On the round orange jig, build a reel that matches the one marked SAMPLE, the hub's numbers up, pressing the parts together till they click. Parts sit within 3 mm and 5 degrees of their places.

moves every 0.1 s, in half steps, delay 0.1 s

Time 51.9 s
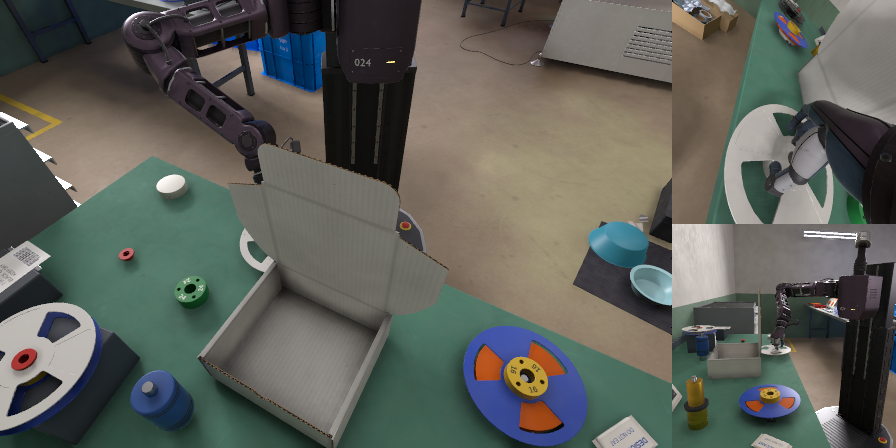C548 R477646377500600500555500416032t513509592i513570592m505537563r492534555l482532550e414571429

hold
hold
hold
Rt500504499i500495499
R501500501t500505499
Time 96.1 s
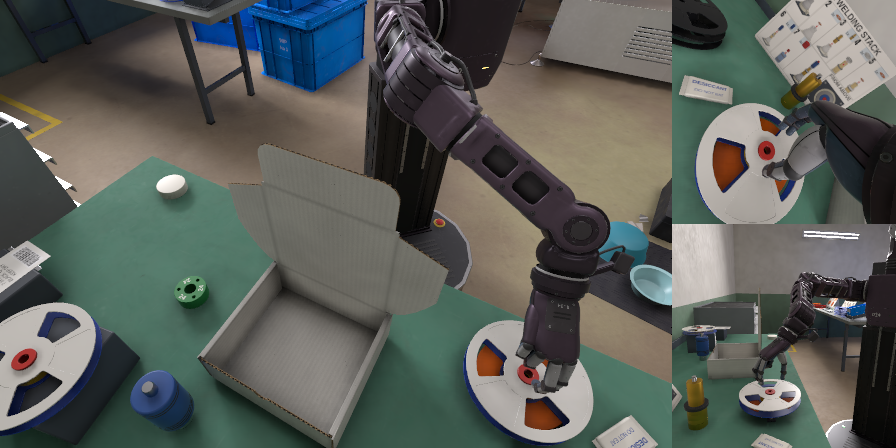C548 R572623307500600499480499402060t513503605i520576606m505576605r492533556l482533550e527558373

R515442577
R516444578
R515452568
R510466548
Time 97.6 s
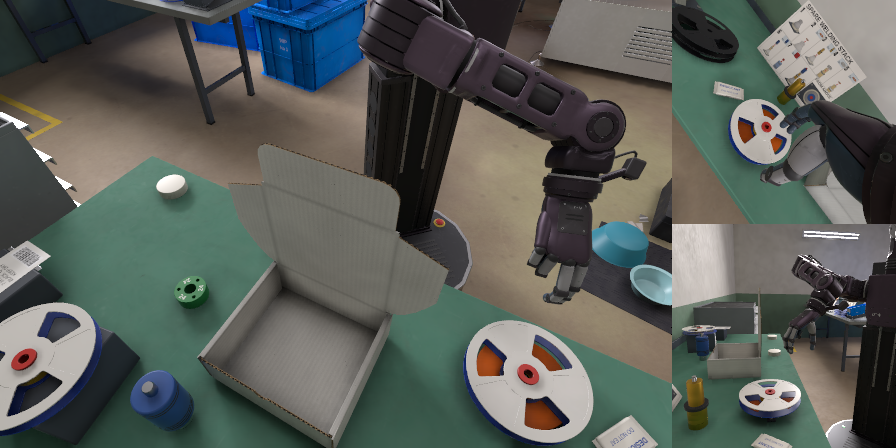C548 R575610326500600500480500402062t513502605i520576606m505576605r492533556l482533550e520546376

done
